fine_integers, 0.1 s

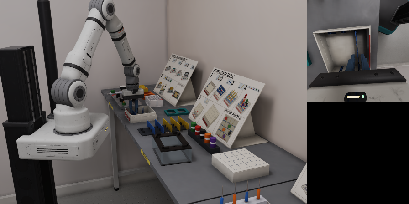R 246 402 889, 0 -1 -100, -91 -42 1, 17. Base. Camera 554 -1178 1410, -12 95 -28, 99 12 -3
24625,40183,88867,26375,-16916,6,1680,0,0,0

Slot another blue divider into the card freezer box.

24678,40156,91777,26371,-16918,26,1680,-1,0,-1
